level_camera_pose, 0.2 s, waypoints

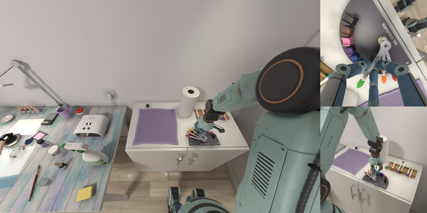R 266 644 330, 0 100 1, -92 1 -39, 10, tips 0 -15 147, 10 6 146, -12 7 146. Base. Camera 697, 0 76 65, 100 0 0
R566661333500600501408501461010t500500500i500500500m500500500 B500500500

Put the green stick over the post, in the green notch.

R566664333500600501408501461007t500504498i500498499m501498499
